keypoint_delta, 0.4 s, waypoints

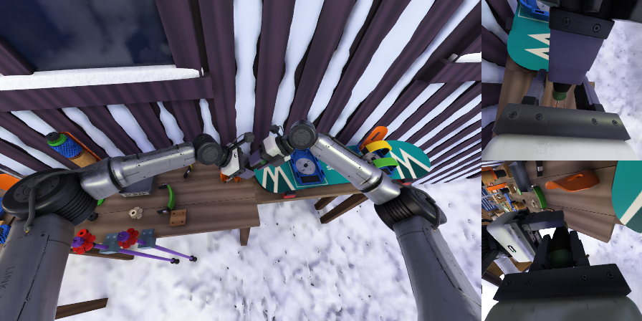R 53 458 313, -71 70 -9, 69 72 8, 29. L 25 482 308, 71 70 8, 11 1 -99, 50. Base. Head -6 55. Camera 662, 0 82 57, 100 0 0

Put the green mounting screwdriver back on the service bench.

R500500500519520502480479498 L500500500495500540504500460 B500500500
